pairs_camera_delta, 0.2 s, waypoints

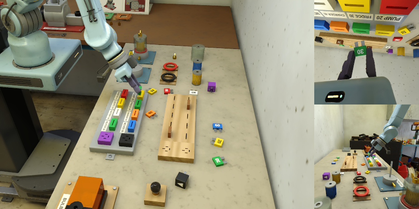R -64 -62 946, 56 76 33, -1 -39 92, 27. Camera 620, 0 -79 -61

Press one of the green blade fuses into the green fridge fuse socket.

position x=-5 y=+8 z=+2 rotation rx=+6.5 ry=+6.7 rz=-3.0 grip=-27
